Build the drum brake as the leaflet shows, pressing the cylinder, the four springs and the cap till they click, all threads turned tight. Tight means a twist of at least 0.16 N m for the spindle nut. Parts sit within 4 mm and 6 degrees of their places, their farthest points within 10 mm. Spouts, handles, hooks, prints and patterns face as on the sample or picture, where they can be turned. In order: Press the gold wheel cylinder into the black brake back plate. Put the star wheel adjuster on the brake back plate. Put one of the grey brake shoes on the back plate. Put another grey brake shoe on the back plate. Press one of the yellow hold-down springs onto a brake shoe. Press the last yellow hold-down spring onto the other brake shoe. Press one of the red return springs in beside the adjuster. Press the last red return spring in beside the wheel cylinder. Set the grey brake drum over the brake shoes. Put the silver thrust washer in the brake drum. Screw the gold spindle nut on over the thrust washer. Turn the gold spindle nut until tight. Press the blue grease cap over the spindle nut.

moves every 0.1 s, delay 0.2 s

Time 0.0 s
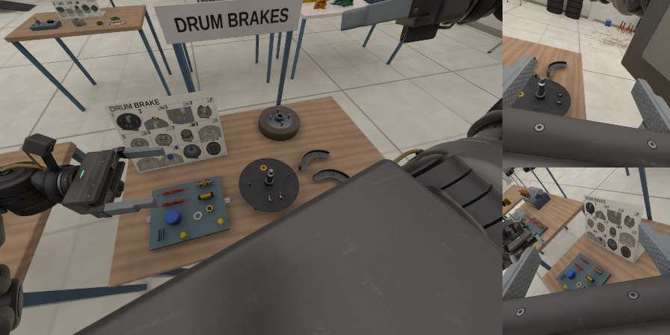C557 R539527336409529531538523590110e637559313 L456573290598507517518495402110e370608232 E472557

hold
B498500495
B491500483
B483500467
R505499496 B476501452
B471502440
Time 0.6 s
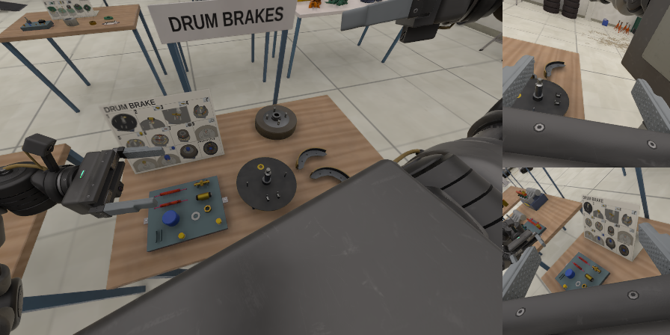C558 R539527336409529531538524589110e637558314 L456573290598507517518495402110e371608230 E472557

L504499498 B467502434
B465502434
R498499499 B466502435
B470502440
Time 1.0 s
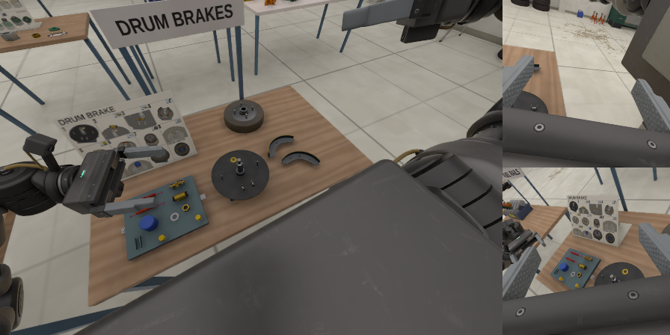C557 R539527336409529531538524590110e637559313 L456573290598507517518495402110e370608232 E472557

B475501452
B481501465
L497501502 B490500480
R496501502
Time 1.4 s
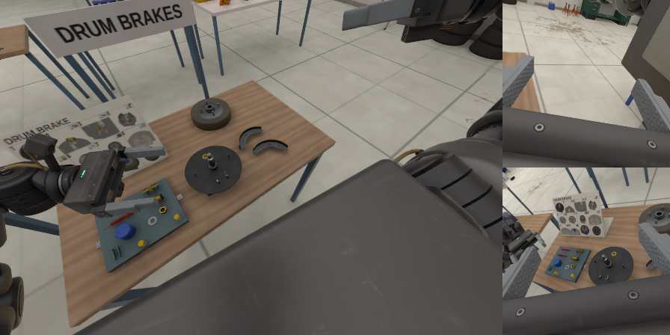C557 R539527336409529531538523590110e635559316 L456573290598507517518496402110e369608232 E472557

R495501503 L495501502
hold
hold
R502499498
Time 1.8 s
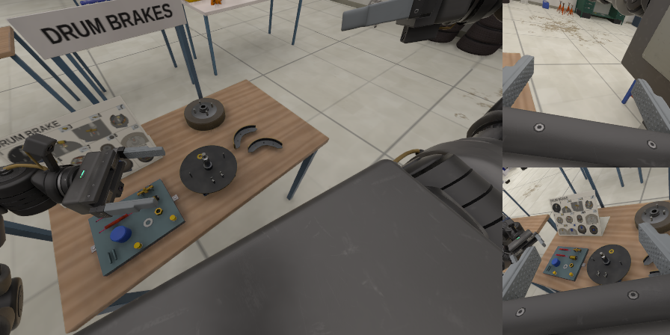C558 R539527336409529531538523590110e638559312 L456573290598507517518495402110e371608231 E472557

hold
hold
hold
hold
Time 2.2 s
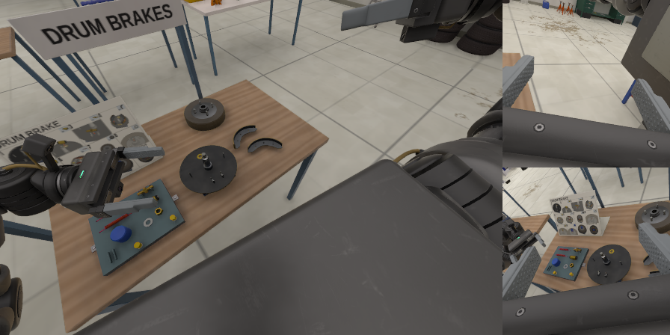C557 R539527336409529531538523590110e637559313 L456573290598507517518496402110e370608232 E472557

hold
hold
E507498
E529493
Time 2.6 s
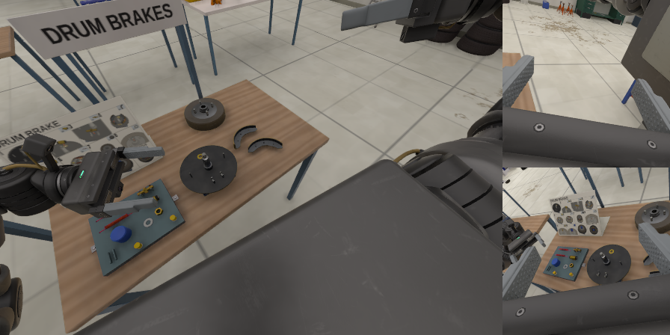C557 R539527336409529531538523590110e637559313 L456573290598507517518496402110e370608232 E472557

E560487
E585482
E592480
E577483
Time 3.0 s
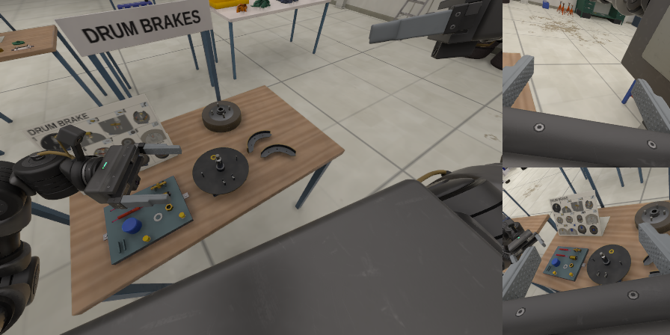C555 R559528326418529549555523580110e651560283 L469574297600507497497495400110e373609258 E483554

hold
hold
hold
hold
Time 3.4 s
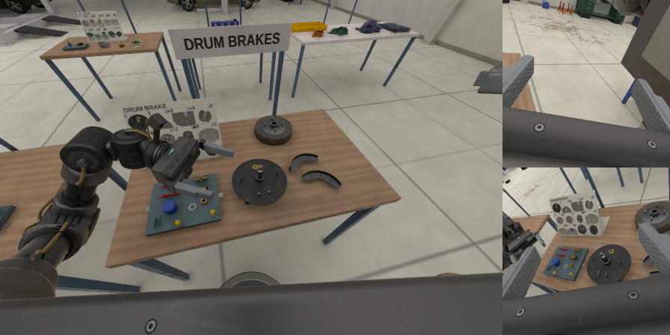C552 R582529307433529568574523563110e660561241 L488575302596507471472496404110e385610289 E498551

hold
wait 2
L496507504500499502460
L491516509500497505460
L484529516501494508460
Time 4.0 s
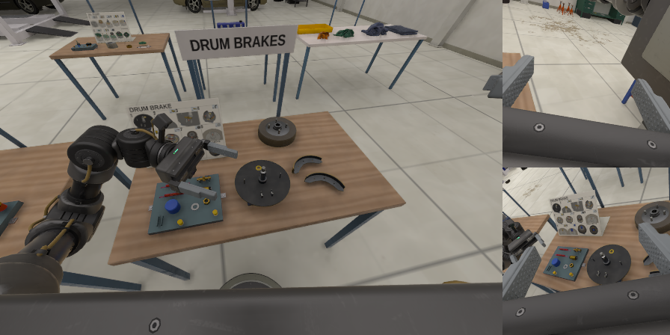C551 R583529306433529569575523562110e660561240 L488575303595507471471496404110e385610290 E499551

L479538521501493511460
L475545525501492513460
L474547527501491514473
L474548527501491514500
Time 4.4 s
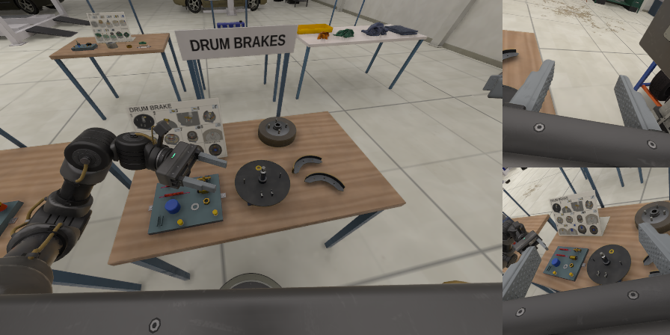C551 R583529306433529569575523562110e660561240 L480590311596521480481493402054e377607285 E499551

L474548526502491514500e483488491
L473548526502491514500e483486492
L473548527502490515500e486488494
L473548527501490515500e492493496
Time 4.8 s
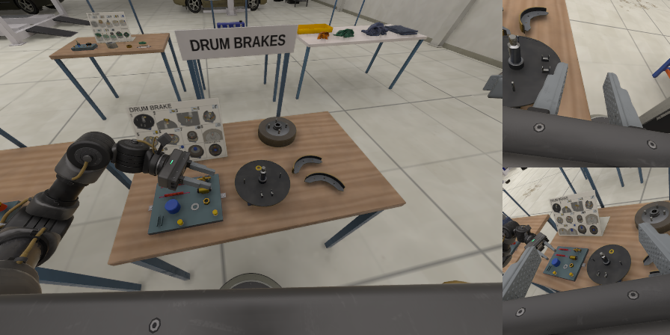C551 R583529306433529569575523562110e660561240 L470609322592539492494493400041e370603281 E499551

L473548526501491515500e496498497
L473548526501491514500
L473549525502491514500
L475548523502491514500
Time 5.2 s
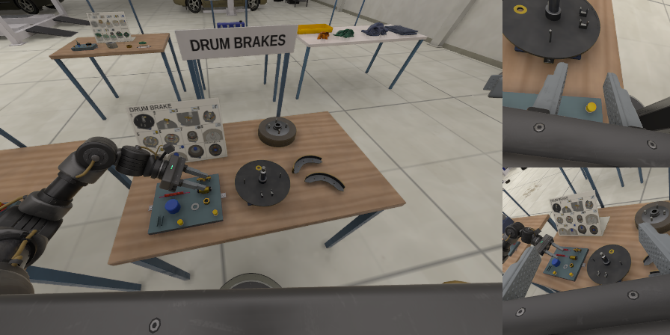C551 R583529306433529569575523562110e660561240 L460626331584555503507494400041e368601280 E499551

L477545521501491513500
L483536516501493511500
L489525510501495508500
L495513505
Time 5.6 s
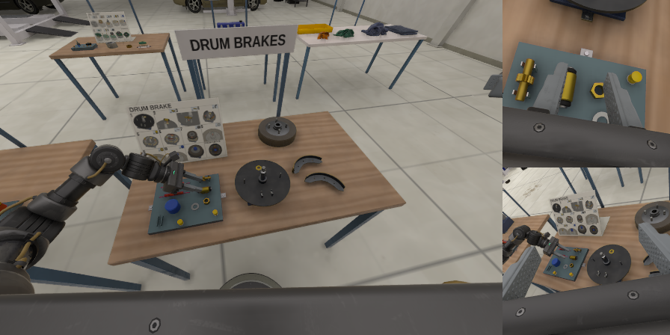C551 R583529306433529569575523562110e660561240 L450645340572569513519498402041e369602280 E499551

hold
hold
hold
L505504503500501500500
L509509505500502500500
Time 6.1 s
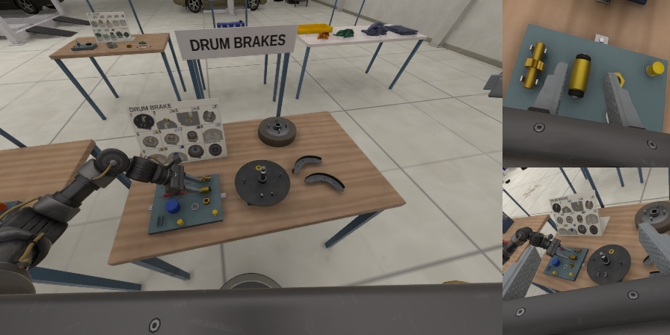C551 R583529306433529569575523562110e660561240 L448650342568572516522500403041e370603280 E499551

L510517505500503500500
L507523503
L503522501
L500516500
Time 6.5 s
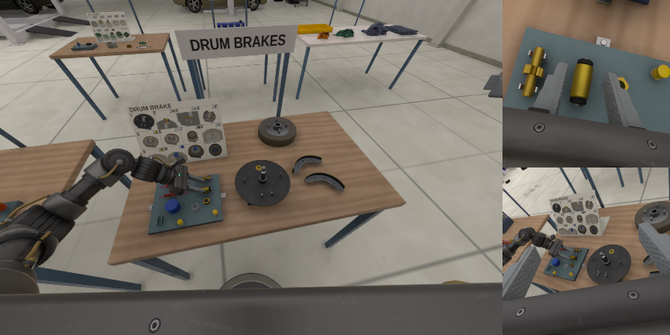C551 R583529306433529569575523562110e660561240 L451655344568572514519500402041e373606282 E499551

hold
L500503499
hold
L500500500500500500460
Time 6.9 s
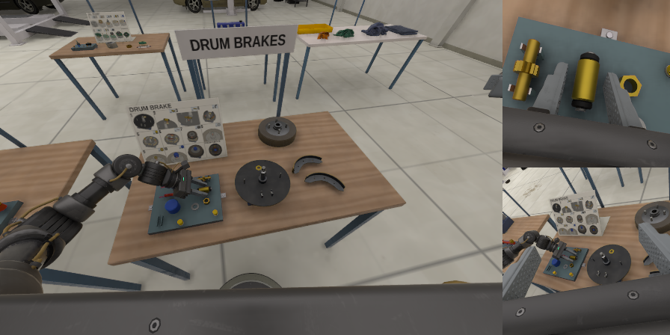C551 R583529306433529569575523562110e660561240 L452660344568572514519500402041e375608282 E499551

hold
hold
hold
hold
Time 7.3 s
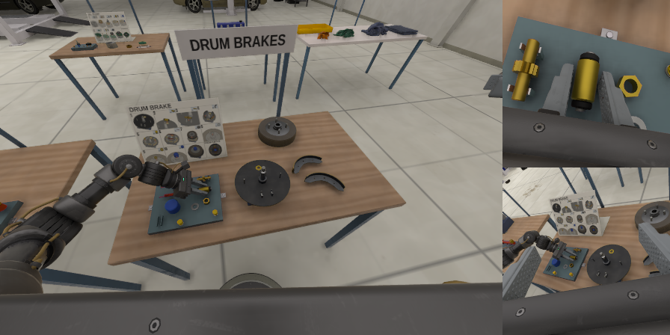C551 R583529306433529569575523562110e660561240 L452660344568572514519500402023e375608282 E499551

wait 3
L500493500
L501484501
L509475505
L520470509
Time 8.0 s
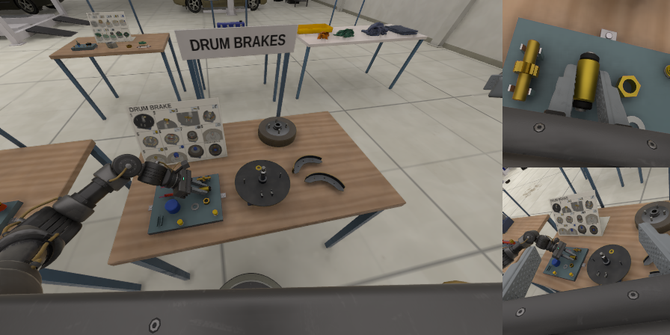C551 R583529306433529569575523562110e660561240 L452658344568572514519500402023e374607282 E499551

L533471515
L543475520
L548481522
L549485523
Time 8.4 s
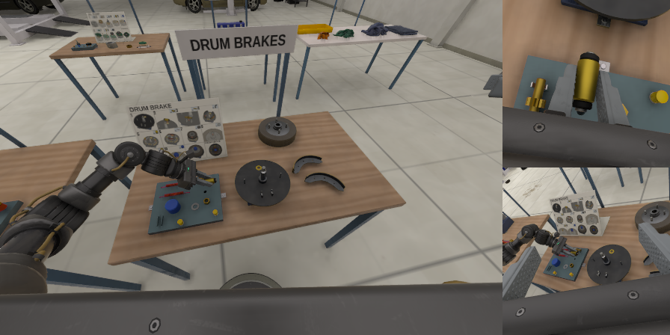C551 R583529306433529569575523562110e660561240 L464647349568572513519500402023e381604292 E499551

L550488523
L551490524e546496530
L551492524e548495527
L551494524
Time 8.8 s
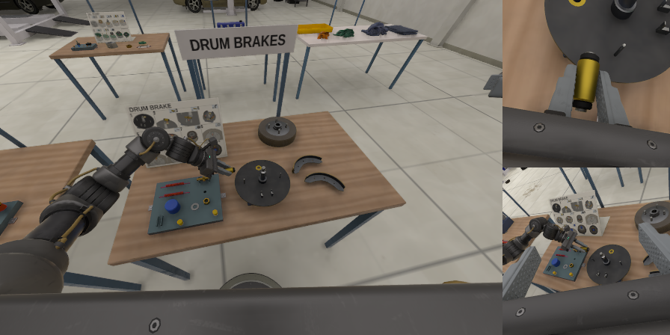C551 R583529306433529569575523562110e660561240 L484642359568572513519500402023e398603305 E499551

L550497523
L546501521
L535504516
L521506510
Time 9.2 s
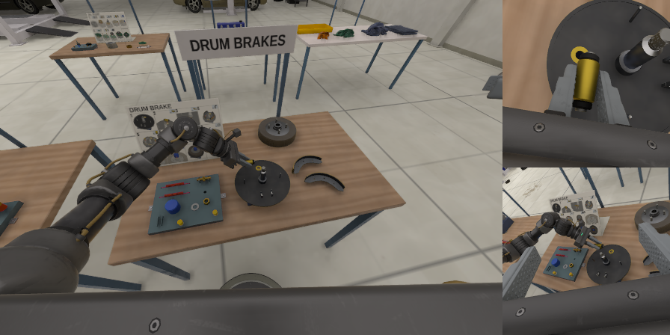C551 R583530306433529569575523562110e660561240 L504641368568572513519500402023e417599314 E499551

L509505505
hold
hold
hold
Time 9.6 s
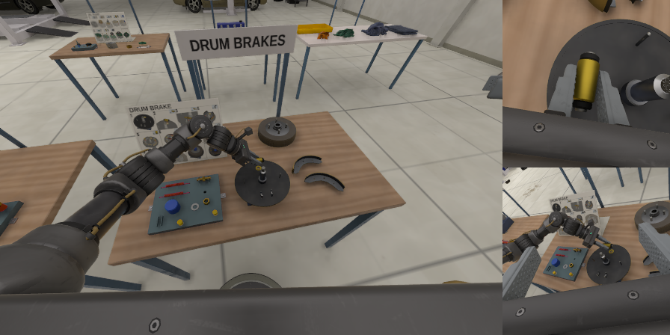C551 R583530306433529569575523562110e660561240 L510643371568572514519500402023e423598316 E499551

hold
L502504499
L504508499
L505511498
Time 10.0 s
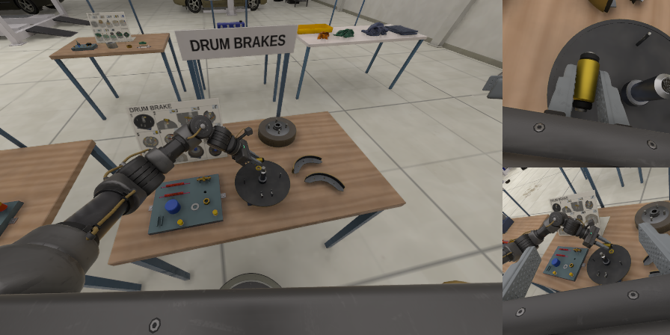C551 R583530306433529569575523562110e660561240 L510644371568572514519500402023e423598316 E499551

L504510499
L502511499
L500510500
L500509500
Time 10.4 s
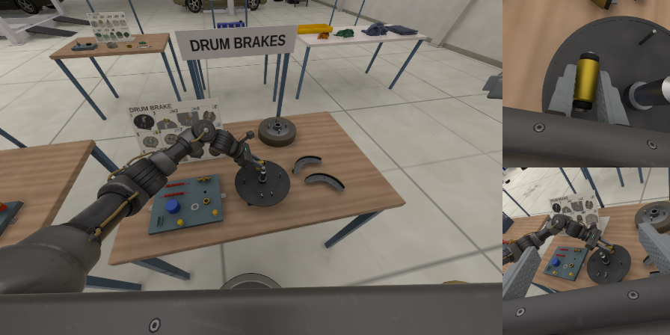C551 R583530306433529569575523562110e660561240 L512648370568572514519500402023e424600315 E499551

L500508500
L500506500
hold
hold
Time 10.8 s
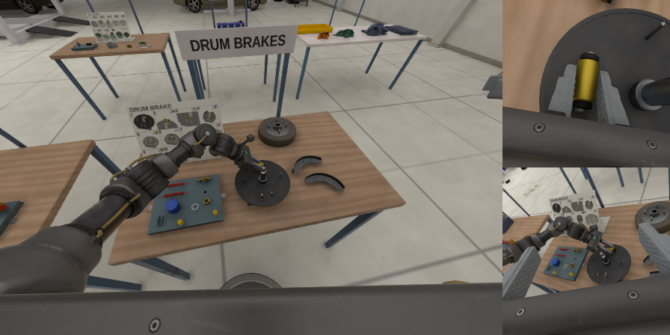C551 R583529306433529569575523562110e660561240 L512651370568572514519500402023e425601314 E499551

hold
L500506500
L500511500
L500515500
L500519500
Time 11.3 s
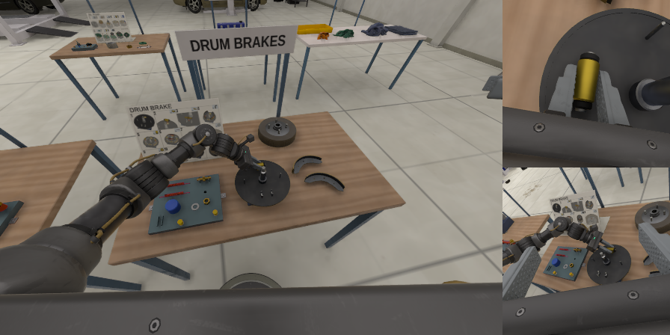C551 R583529306433529569575523562110e660561241 L512652371568572514519500402023e425601315 E499551

L500520500
L500519500
L500515500
L500509500
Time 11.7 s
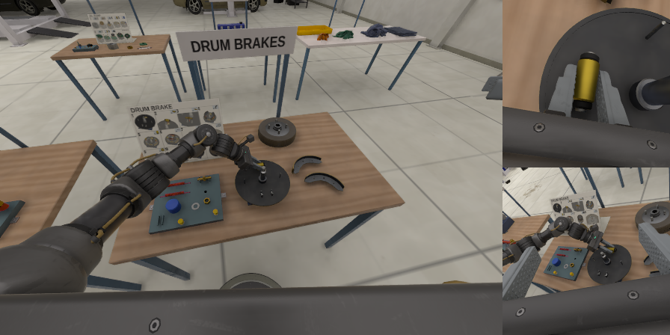C551 R583530306433529569575523562110e660561242 L512652372569571514519500402023e426601316 E499551

L500504500
L500499500
L500498500
hold
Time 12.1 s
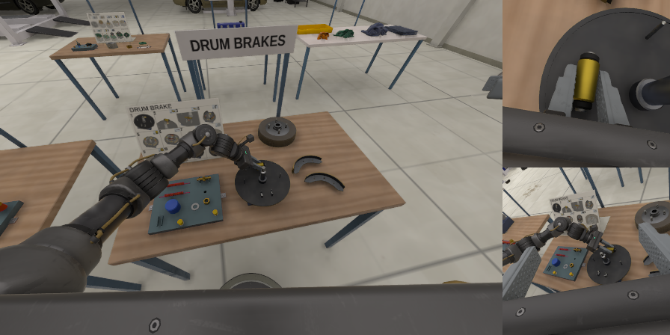C551 R583529306433529569575523562110e660561240 L512651371569572514519500402023e425601314 E499551

hold
L500498500500500501515
hold
hold
hold
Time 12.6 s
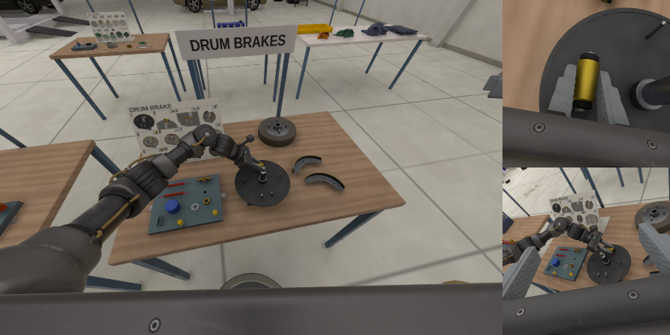C551 R583529306433529569575523562110e660561240 L512651370568572514519500402023e425601314 E499551

hold
hold
hold
hold
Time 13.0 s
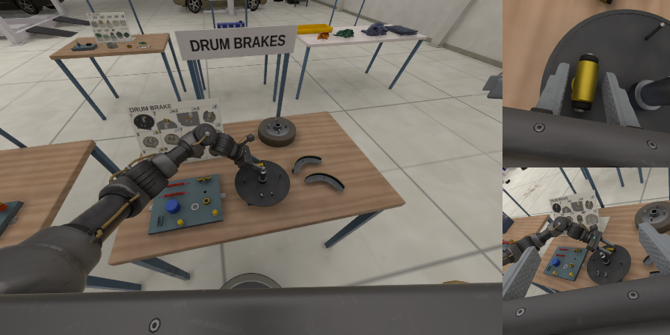C551 R583529306433529569575523562110e660561240 L512651370568572514519501402038e425601315 E499551

hold
L500493499
L498486499
L487482498e487498499
L473485495e476501495
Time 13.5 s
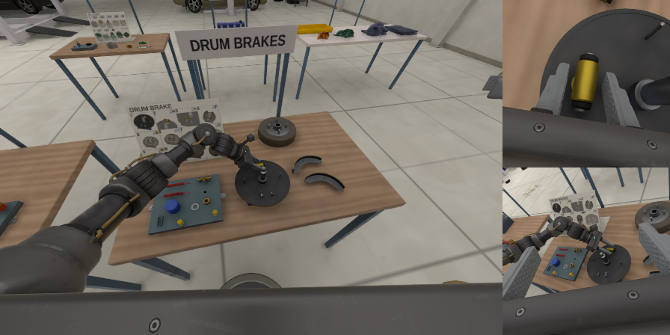C551 R583529306433529569575523562110e660561240 L512649370568572514519501402038e424600315 E499551

L457490492e464503491
L449494490
L445497489
L445499489
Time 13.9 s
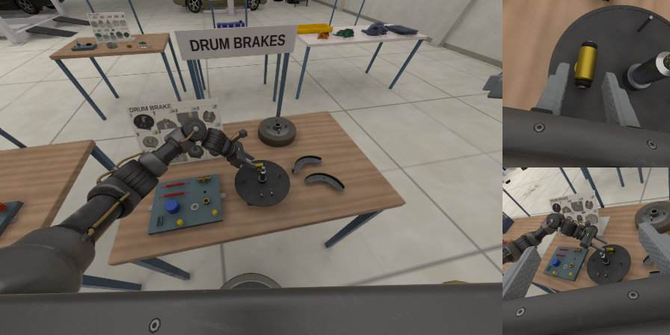C551 R583529306433529569575523562110e660561240 L502644369568572514519501402038e416600313 E499551

L444501489
L445501489
L445503489e459492480
L446505490499500499500e461490480
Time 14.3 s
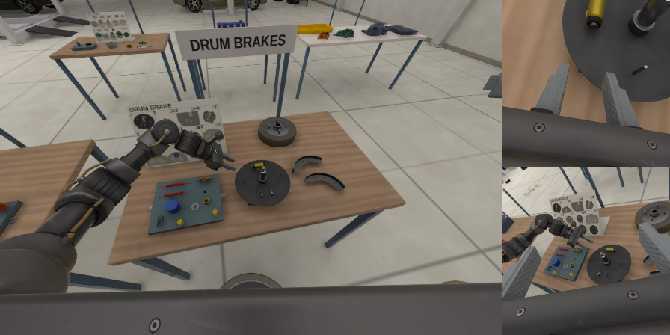C551 R583529306433529569575523562110e660561240 L477643364568572514519501402038e393600304 E499551

L447507490
L451509491
L464511493
L477511495
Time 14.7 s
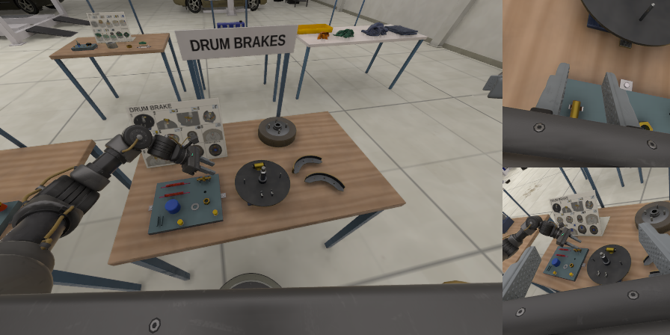C551 R583529306433529569575523562110e660561240 L458645360568572514520500402038e382598298 E499551

L489507498
L496503499
hold
hold
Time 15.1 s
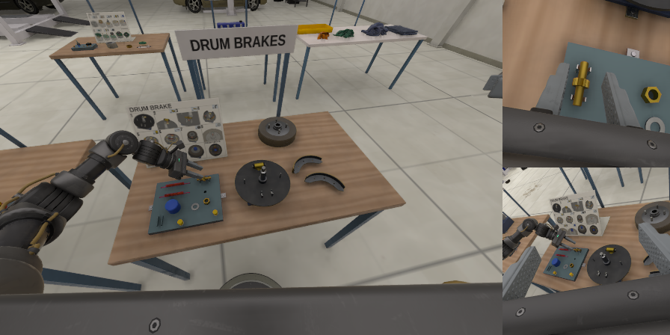C551 R583529306433529569575523562110e660561240 L447649358568572514520500402038e376597293 E499551

hold
L503505501
L505511502
L506519501500500501500
L504522501
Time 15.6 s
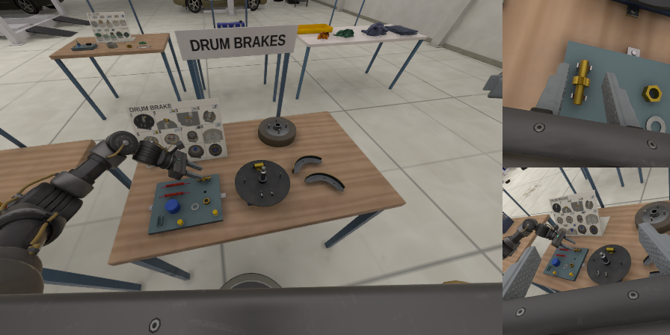C551 R583529306433529569575523562110e660561240 L448650358568572513519500402038e377598293 E499551

L502520500
L500515500
hold
L500503500
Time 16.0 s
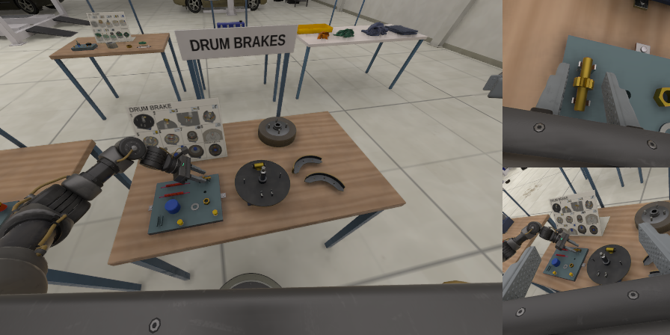C551 R583529306433529569575523562110e660561240 L449657359568572513519500402038e379600293 E499551

hold
L500500500500500500462
hold
hold
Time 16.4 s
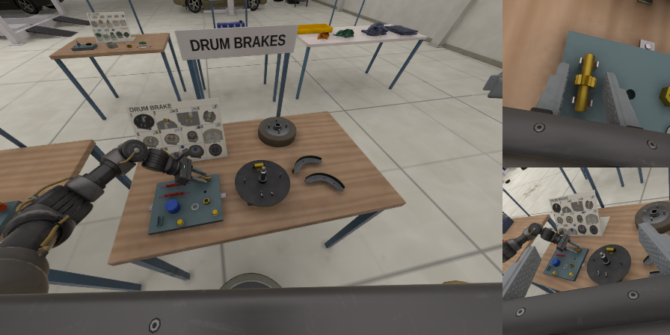C551 R583529306433529569575523562110e660561240 L449659359568572513519500402038e380601293 E499551

hold
hold
hold
hold
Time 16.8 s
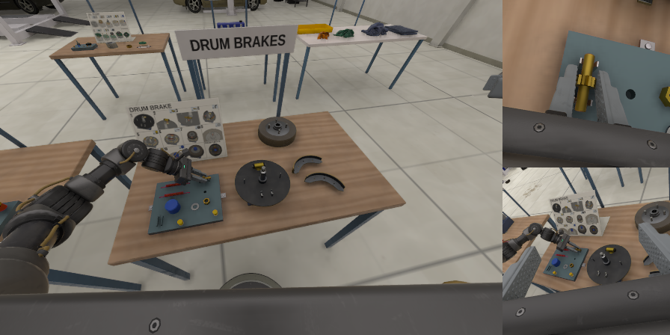C551 R583529306433529569575523562110e660561240 L449659359568572513519500402021e380601293 E499551

hold
L500493500
L502484499
L512475496
L524471491
L537471487
L545474485
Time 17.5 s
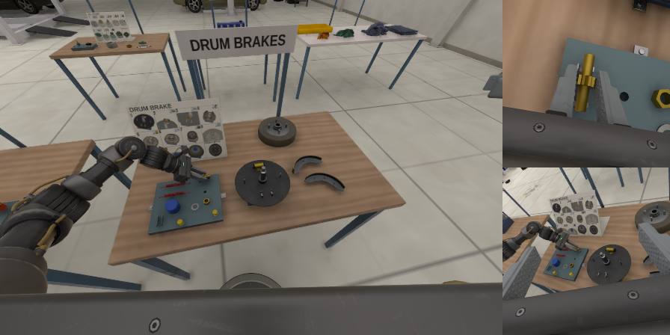C551 R583529306433529569575523562110e660561240 L451654358568572514520500402021e379600293 E499551

L550479483
L551482483
L551486482e526510513
L552488482
